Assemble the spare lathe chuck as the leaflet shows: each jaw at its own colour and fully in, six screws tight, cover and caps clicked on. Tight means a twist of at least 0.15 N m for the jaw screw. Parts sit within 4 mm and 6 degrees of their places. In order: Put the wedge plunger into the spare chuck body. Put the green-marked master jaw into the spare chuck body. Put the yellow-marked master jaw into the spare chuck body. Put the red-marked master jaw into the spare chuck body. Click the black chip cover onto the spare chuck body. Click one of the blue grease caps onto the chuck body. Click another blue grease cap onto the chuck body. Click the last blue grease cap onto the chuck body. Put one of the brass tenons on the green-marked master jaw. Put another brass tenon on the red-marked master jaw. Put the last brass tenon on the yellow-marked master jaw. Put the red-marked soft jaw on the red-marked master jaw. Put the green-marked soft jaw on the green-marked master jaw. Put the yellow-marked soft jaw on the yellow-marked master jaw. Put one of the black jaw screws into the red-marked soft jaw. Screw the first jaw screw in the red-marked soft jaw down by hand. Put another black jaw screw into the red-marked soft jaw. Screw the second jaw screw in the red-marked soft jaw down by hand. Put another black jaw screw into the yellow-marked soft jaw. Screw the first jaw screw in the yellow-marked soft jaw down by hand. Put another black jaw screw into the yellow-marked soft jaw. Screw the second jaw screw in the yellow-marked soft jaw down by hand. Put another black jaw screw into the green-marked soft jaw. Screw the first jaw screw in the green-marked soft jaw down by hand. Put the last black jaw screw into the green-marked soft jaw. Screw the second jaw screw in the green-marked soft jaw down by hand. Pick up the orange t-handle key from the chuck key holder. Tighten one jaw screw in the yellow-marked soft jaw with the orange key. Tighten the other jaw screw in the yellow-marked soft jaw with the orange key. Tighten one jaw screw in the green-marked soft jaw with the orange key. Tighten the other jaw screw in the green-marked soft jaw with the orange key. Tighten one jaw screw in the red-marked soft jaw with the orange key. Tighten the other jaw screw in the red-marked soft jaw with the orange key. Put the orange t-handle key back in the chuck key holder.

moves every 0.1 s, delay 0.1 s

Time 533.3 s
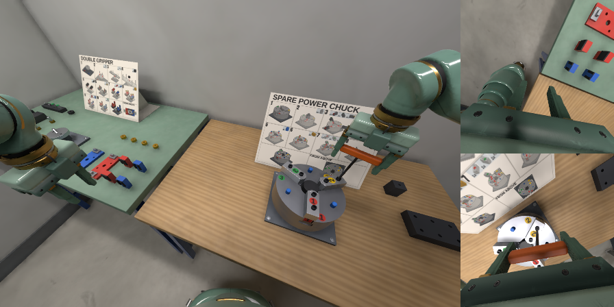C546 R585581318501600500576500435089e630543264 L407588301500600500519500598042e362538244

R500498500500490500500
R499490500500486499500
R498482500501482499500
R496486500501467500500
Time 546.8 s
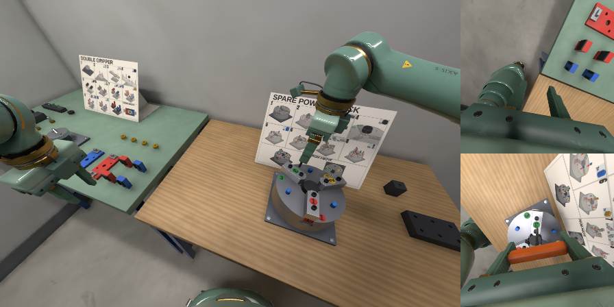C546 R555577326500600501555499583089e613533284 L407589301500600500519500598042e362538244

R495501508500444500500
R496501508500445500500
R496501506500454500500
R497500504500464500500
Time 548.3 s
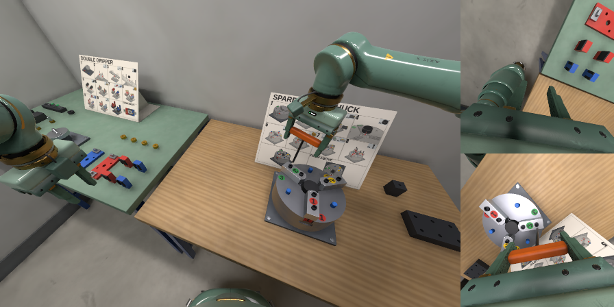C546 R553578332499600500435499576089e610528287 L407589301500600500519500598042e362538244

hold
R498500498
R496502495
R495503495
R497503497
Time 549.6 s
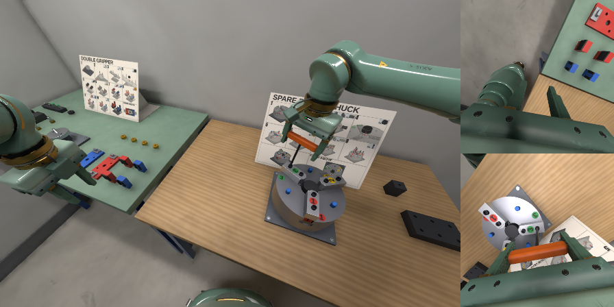C546 R551580331499600500436499577089e610530288 L407589301500600500519500598042e362538244

R500504500500539500500
R500504500500544501500
R500504500500545501500
R500504500500544500500
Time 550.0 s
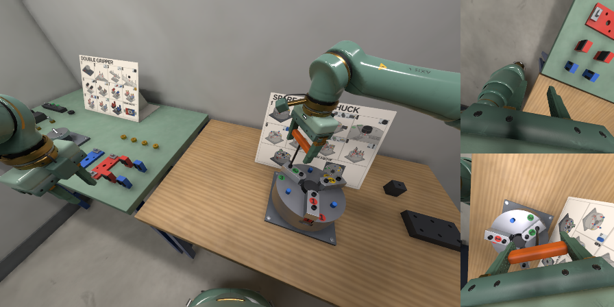C546 R551580331499600501489499599089e610532288 L407589301500600500519500598042e362538244

R500504499500543500500
R500504499500542500500e500513501
R500504500499541500500
R500504500499540500500
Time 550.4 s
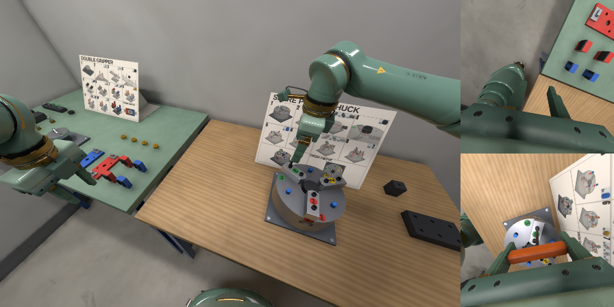C546 R551580331500600502550498586089e610535288 L407589301500600500519500598042e362538244

R500503499500540500500
R500503499500540500500
R501503499499540501500
R501503500499541501500
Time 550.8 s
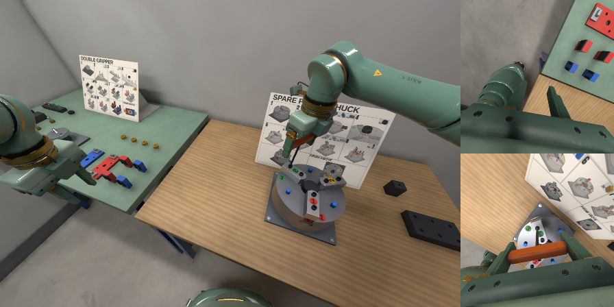C546 R551581331501600502590498543089e609538289 L407589301500600500519500598042e362538244

R500502500500540500500
R500502500500540500500
R500501500500540500500
R500500500500540500500
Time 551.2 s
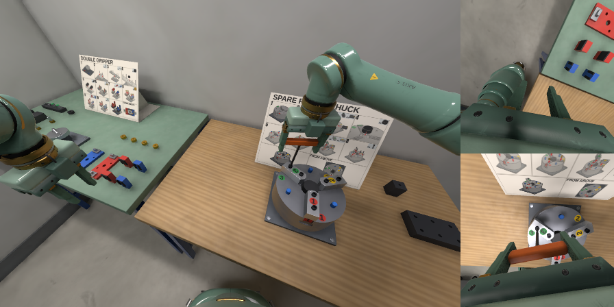C546 R551581331501600501599499484089e608542289 L407589301500600500519500598042e362538244

R500500500500539500500
R500499499500495500500
hold
hold
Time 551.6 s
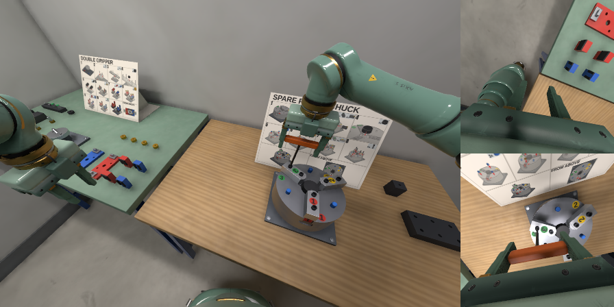C546 R551581331501600501594499466089e607543290 L407589301500600500519500598042e362538244

hold
hold
R500500500500507500500
R500500500500513500500
R500499500500515500500
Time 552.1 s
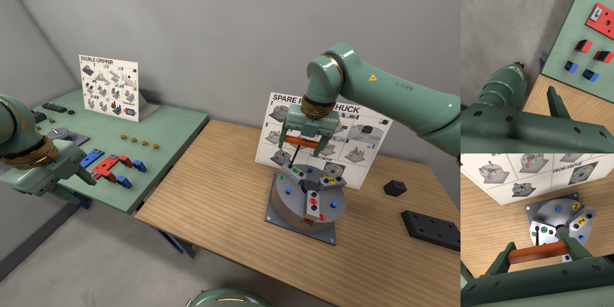C546 R551581331501600500592499460089e608543290 L407589301500600500519500598042e362538244

R500499500500515500500
R500499500500515500500
R500499500500514500500e500499500
R500499500500510500500
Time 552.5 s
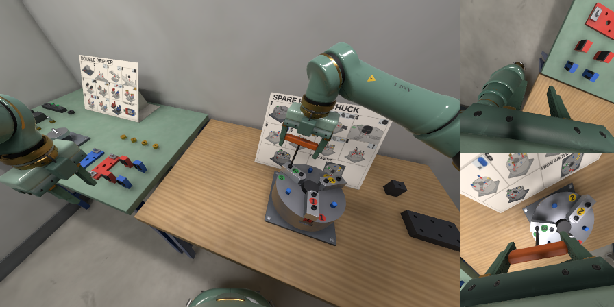C546 R551581331501600500582499442089e607544290 L407588301500600500519500598042e362538244

hold
hold
R500499500500497500500
R500498499500491500500
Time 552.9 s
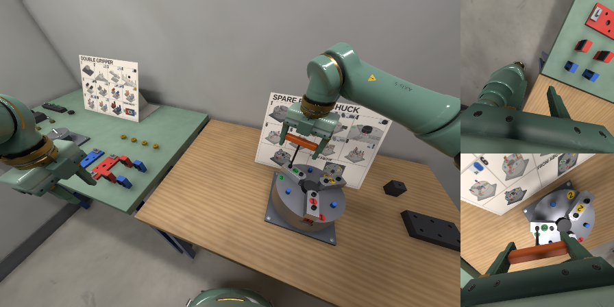C546 R551581331501600500579499439089e607544290 L407589301500600500519500598042e362538244

R501489497501485499500
R502481495501480499500
R504486490500466500500
R507495485499452500500
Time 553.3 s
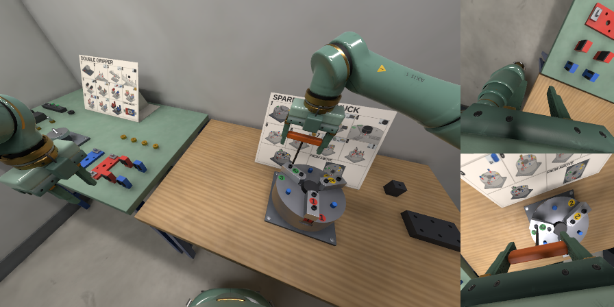C546 R551576330502600501593499462089e608540289 L407589301500600500519500598042e362538244

R508500483499445500500
R508501483500443500500
R507501483500443501500
R507501483500443501500
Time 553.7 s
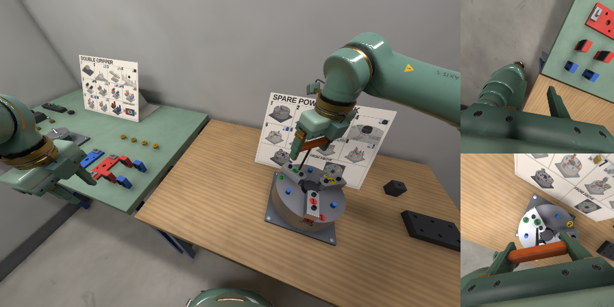C546 R555577323501600502590498543089e614535284 L407589301500600500519500598042e362538244

R507500483500443500500
R508500483500443500500
R508500483499443500500
R507501483499444500500
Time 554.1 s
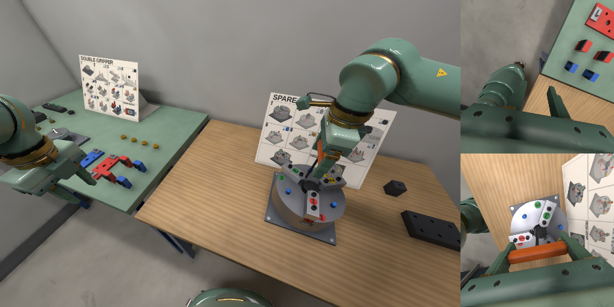C546 R558577315499600502525498597089e620532278 L407589301500600500519500598042e362538244

R507501483500444500500
R507501483500444500500
R507500485499452500500
R505500488499464500500
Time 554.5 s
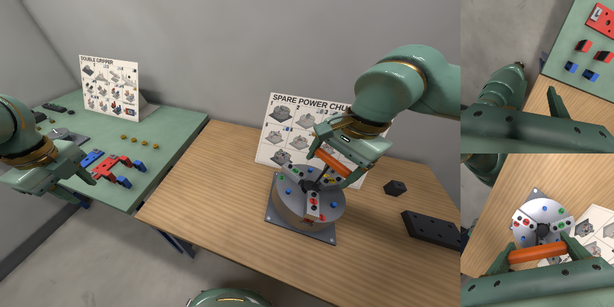C546 R561578308498600501445498584089e624530272 L407589301500600500519500598042e362538244

R503500494500480500500
R501500498500493500500
hold
hold
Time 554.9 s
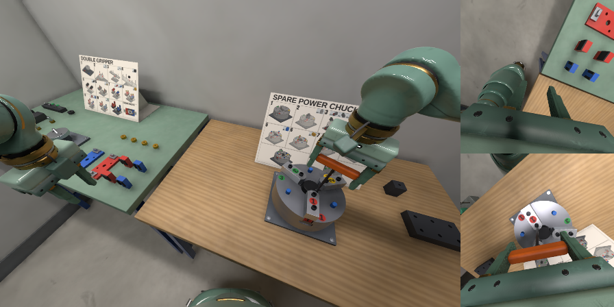C546 R562578306498600500426499567089e625529270 L407589301500600500519500598042e362538244

hold
R498501497
R497502496
R498503497
R499503498
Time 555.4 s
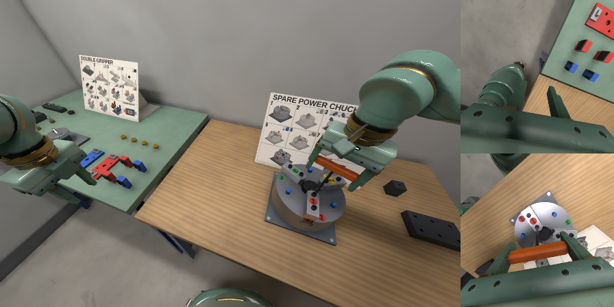C546 R561579305498600500426499567089e625529270 L407589301500600500519500598042e362538244

R500504499
R500504500
R500503500
R500503499500503500500
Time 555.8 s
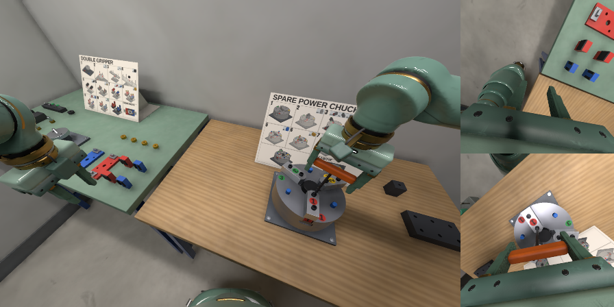C546 R561581305498600500426499567089e625530270 L407589301500600500519500598042e362538244

R500502499500518500500
R500501499500535500500
R500500499500543500500
R500500499500544500500
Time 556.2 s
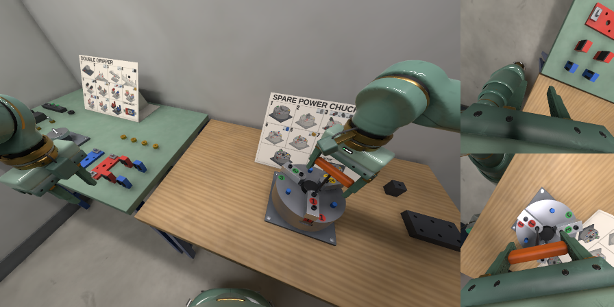C546 R561581305498600500454499589089e625531270 L407589301500600500519500598042e362538244

R500500499500543500500
R500500500500543500500
R500500500500542500500
R500500500500540500500
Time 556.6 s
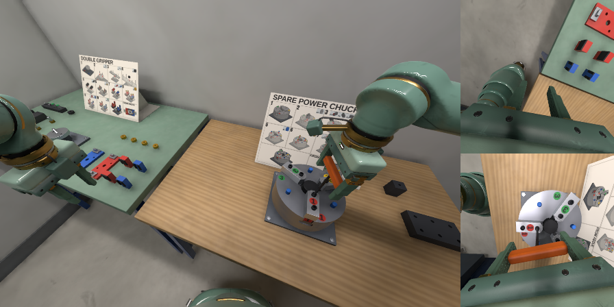C546 R561582305499600501518499598089e626534270 L407589301500600500519500598042e362538244

R500500499500539500500
R499500499500540500500
R499500500500540500500
R500500500500538500500
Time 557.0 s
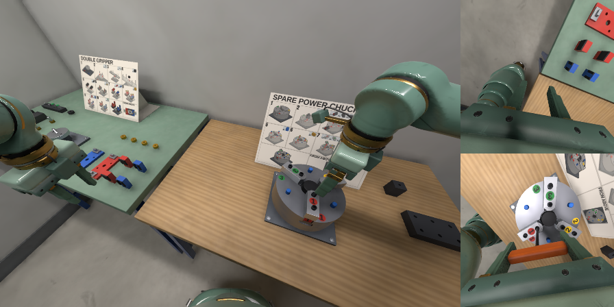C546 R561582305500600502570499571089e625536271 L407589301500600500519500598042e362538244

R500499500500500500500
hold
hold
hold
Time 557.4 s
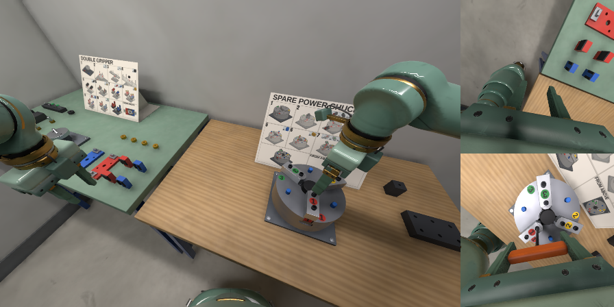C546 R561581305500600502575499566089e625537272 L407589301500600500519500598042e362538244

hold
R500500499500501500500
R500500499500506500500
R500499500500512500500
R500499500500515500500
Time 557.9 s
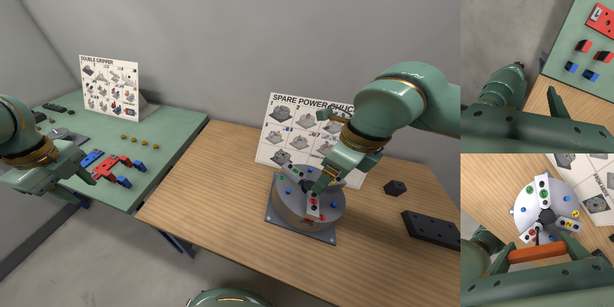C546 R561582305500600502579499561089e625537271 L407589301500600500519500598042e362538244

R500500499500515500500
R500500499500516500500
R500500499500516500500
R500500500500511500500
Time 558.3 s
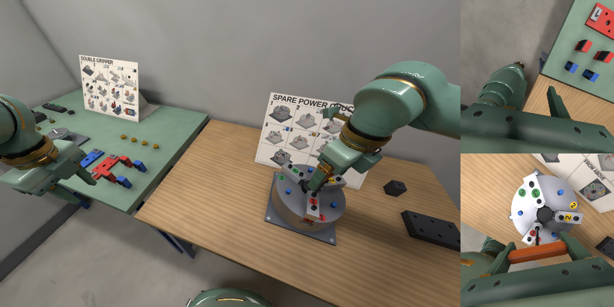C546 R561581305500600502591499542089e625538272 L407589301500600500519500598042e362538244

hold
hold
R500500499501496500500
R500498499501490500500
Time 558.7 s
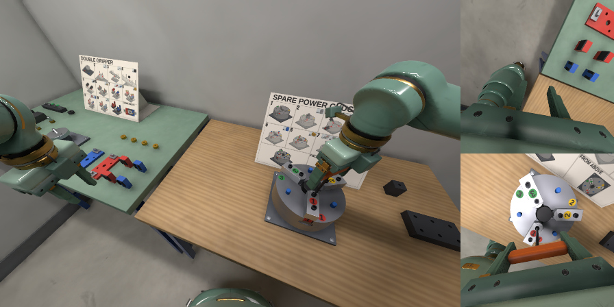C546 R561581305500600501593499538089e625538272 L407589301500600500519500598042e362538244

R500490499500487500500
R499482498499485500500
R498486496500471500500
R498495495500456500500
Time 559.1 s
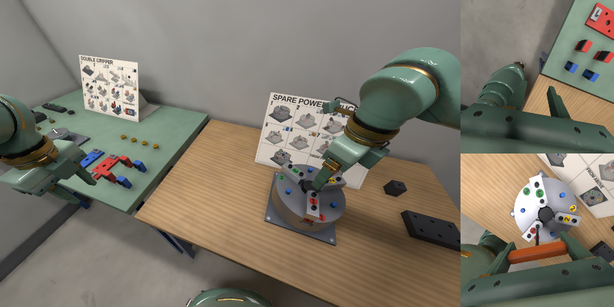C546 R560577304500600502581499558089e625535272 L407589301500600500519500598042e362538244

R498500493500450500500
R498501493500449500500
R498501493500449500500
R498501493500449500500
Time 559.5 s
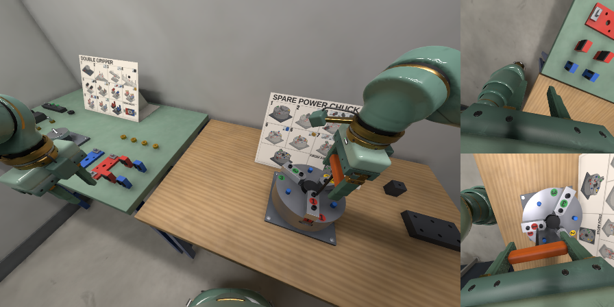C546 R559577302499600502520499598089e625533271 L407589301500600500519500598042e362538244

R498501493500448500500
R498501494500448500500
R498501493500449500500
R498501493500450500500
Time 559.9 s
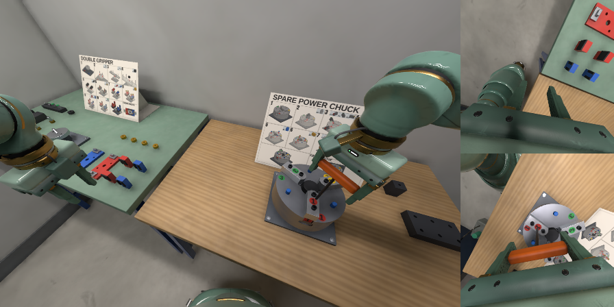C546 R558578299498600501445499583089e625531270 L407589301500600500519500598042e362538244

R498501494499458500500
R499501496499469500500
R500500498500483500500
hold
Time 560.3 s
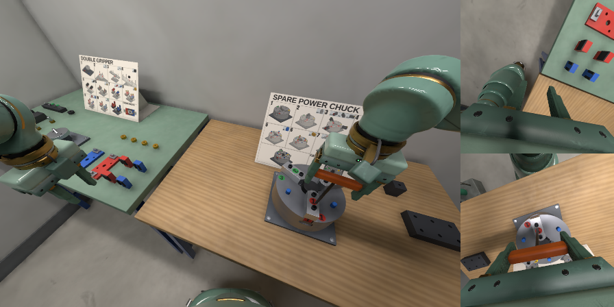C546 R558578297498600499409499541089e625529270 L407589301500600500519500598042e362538244

R500499499500499500500
hold
hold
R498501497
R497502494
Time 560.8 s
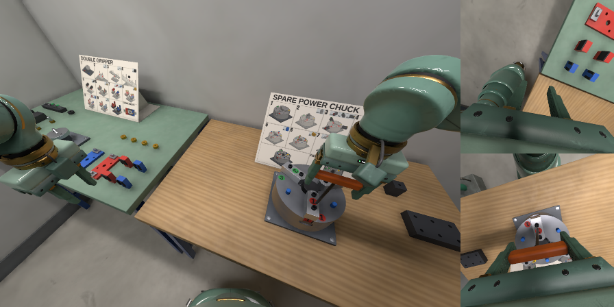C546 R558578297498600499408499539089e625529269 L407589301500600500519500598042e362538244

R498503495
R500503498
R501504500
R500504500
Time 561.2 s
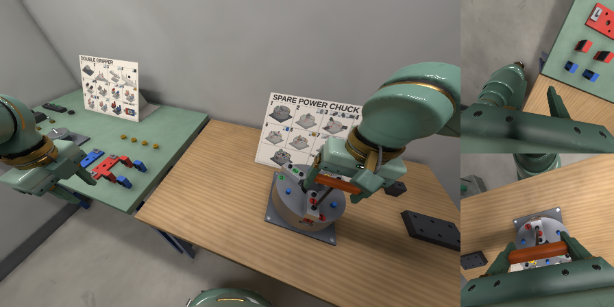C546 R557580295499600499408499539089e625530270 L407589301500600500519500598042e362538244

R500503499
R500503499500502500500
R500502499500518500500
R500500500500535500500
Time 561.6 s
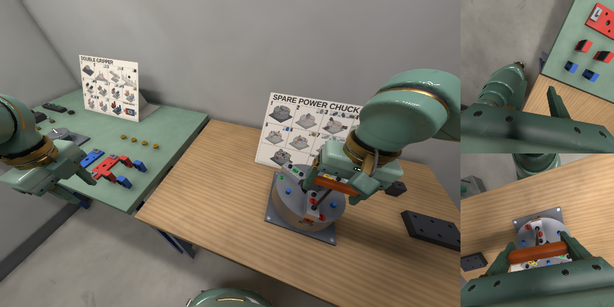C546 R557582295499600499410499543089e626531270 L407589301500600500519500598042e362538244

R500499500500543500500
R499500499501543500500
R499500499501544500500
R500500500500544500500
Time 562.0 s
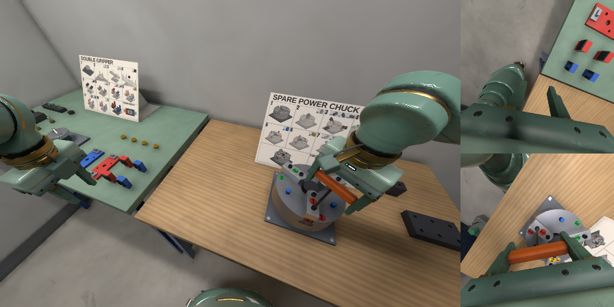C546 R557582295499600501453499588089e626533270 L407589301500600500519500598042e362538244

R500500500500542501500
R500500500500540500500e499501501
R500499500500540500500
R500499500500540500500
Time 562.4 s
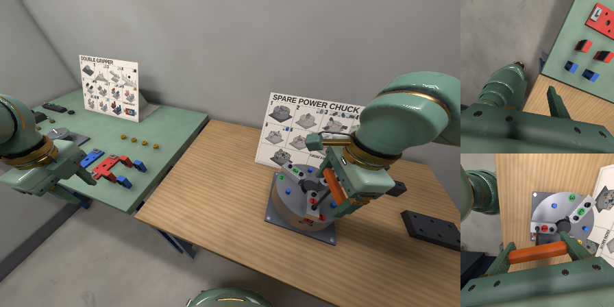C546 R557582295499600501514499599089e626535270 L407589301500600500519500598042e362538244

R500499500501540500500
R500499500501539500500
R500499500501539500500
R500499499500487500500
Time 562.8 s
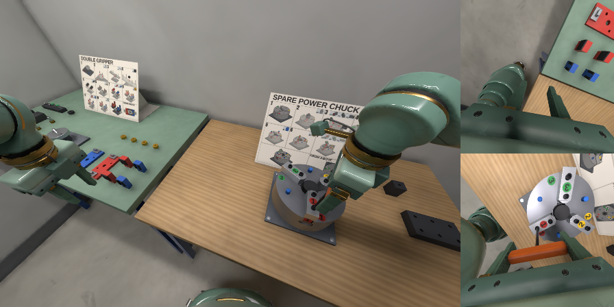C546 R557582295500600502567499574089e625536271 L407589301500600500519500598042e362538244

hold
hold
hold
R500500500
R500500500500503500500
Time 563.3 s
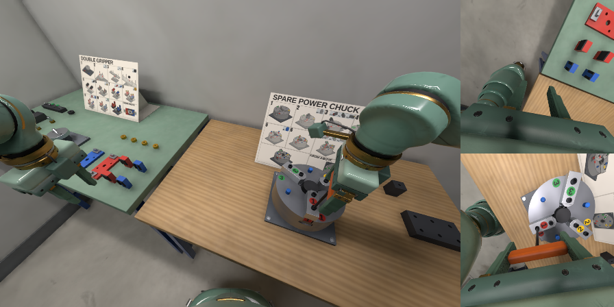C546 R557582295499600502552499585089e625536271 L407589301500600500519500598042e362538244

R500500500500509500500
R500500500500514500500
R500499499500515500500
R500499499500515500500
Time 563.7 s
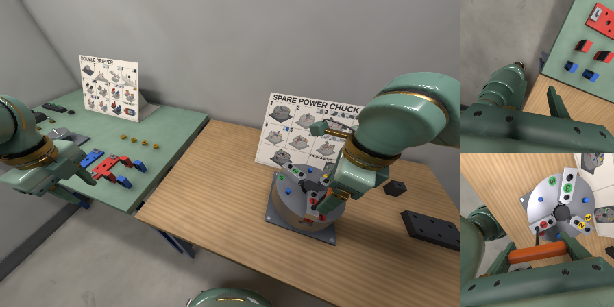C546 R557582295500600501559499580089e625537271 L407589301500600500519500598042e362538244

R500499500500515500500
R500500500500512500500
R500500500500508500500
hold
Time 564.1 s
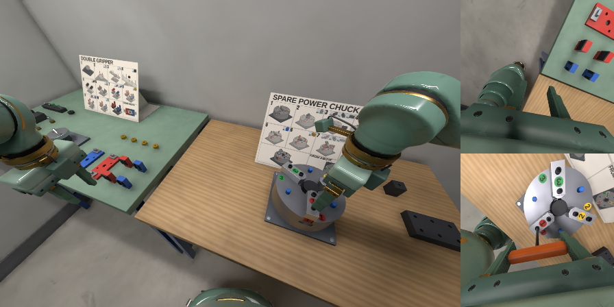C546 R557582295500600501576499565089e625537271 L407589301500600500519500598042e362538244

hold
R500500499500496500500
R500497499500491500500
R502485500
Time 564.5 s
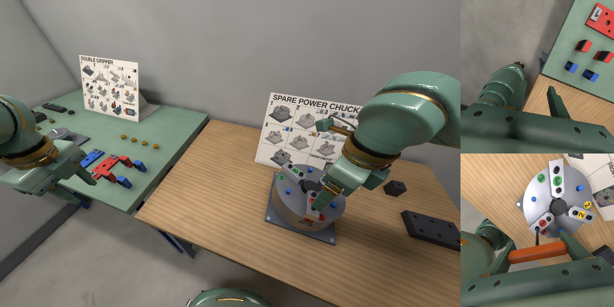C546 R557582295500600501576499565089e625537271 L407589301500600500519500598042e362538244

R507475501500499500500
R524485506500507500500
R542503512500514500500
R552512514500517500500
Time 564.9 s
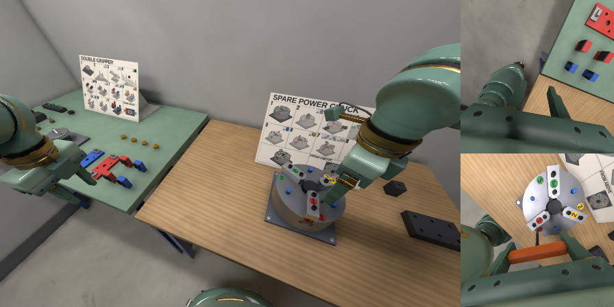C546 R562575296500600501575499566089e628534267 L407589301500600500519500598042e363538244

R553513514500518499500
R552513514501518499500
R551513514501517499500
R552513514500517499500
